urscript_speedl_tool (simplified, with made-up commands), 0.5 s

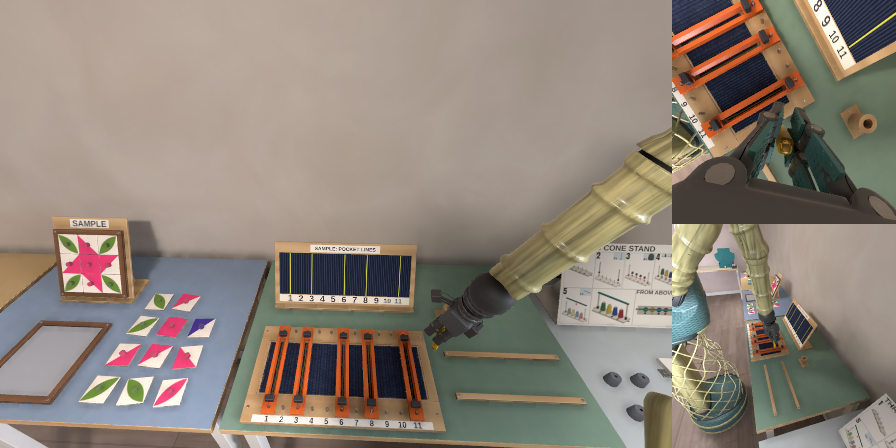R 271 676 440, -23 95 23, 75 2 67, 13. Base. Camera 834, 0 59 81, 100 0 0

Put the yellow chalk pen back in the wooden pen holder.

speedl(in_tool([0.045, 0.185, 0.012, -0.22, -0.01, 0.67]), a=5)
rq_move(255)
set_base([0.000, 0.000, 0.000])
